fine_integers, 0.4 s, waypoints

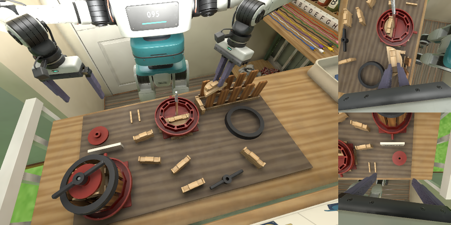R 399 -300 220, 0 0 -100, 0 -100 0, 128. L 357 247 185, 10 -17 -98, -89 -46 -1, 17. Base. Camera 797 26 664, -54 0 -84, 8 100 -5
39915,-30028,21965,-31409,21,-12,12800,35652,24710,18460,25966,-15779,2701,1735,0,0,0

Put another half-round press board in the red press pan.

39954,-30059,21923,-31403,17,-9,12800,36062,13687,17280,23730,-18520,2374,21,3,8,1
